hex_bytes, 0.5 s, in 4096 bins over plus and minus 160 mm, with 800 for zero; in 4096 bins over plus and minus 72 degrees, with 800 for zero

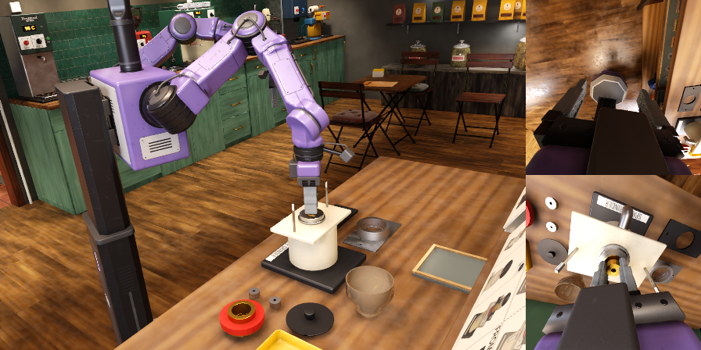R 78 468 931, 0 100 0, 16 0 99, 23. L 43 380 1590, 0 100 0, 53 0 -85, 94. Base. Camera 633, -3 38 93, 100 8 0

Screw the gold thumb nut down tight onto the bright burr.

8008028017FF80147F9A4800800800800800800000800800800
